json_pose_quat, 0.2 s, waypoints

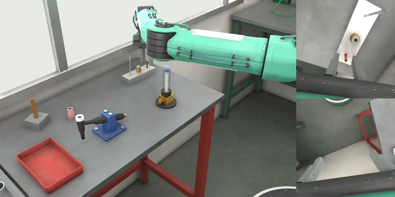R 578 2 310, 0 0 -100, 0 100 0, 110. L 746 322 55, 0 -1 -100, 91 41 -1, 30. Camera -323 984 698, 71 -44 -55, -54 -84 -2
{"right": {"position": [0.578, 0.002, 0.310], "rotation": [0.001, 0.000, -1.000, 0.001], "gripper": 0.110}, "left": {"position": [0.746, 0.322, 0.055], "rotation": [0.000, 0.543, 0.840, -0.004], "gripper": 0.030}}

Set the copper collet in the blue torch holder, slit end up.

{"right": {"rotation": [0.001, 0.000, -1.000, 0.000]}, "left": {"position": [0.746, 0.323, 0.055], "rotation": [0.002, 0.543, 0.840, -0.001], "gripper": 0.000}}
